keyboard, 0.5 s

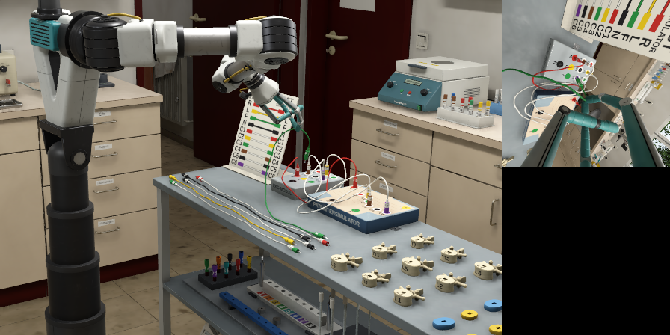R 145 553 2278, 60 74 30, 66 -67 32, 28, tips 0 53 154, 5 0 195, -3 -1 194. Base. Camera 763, 0 28 96, 100 -2 0

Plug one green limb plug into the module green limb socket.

> a2 r4 q1 z13
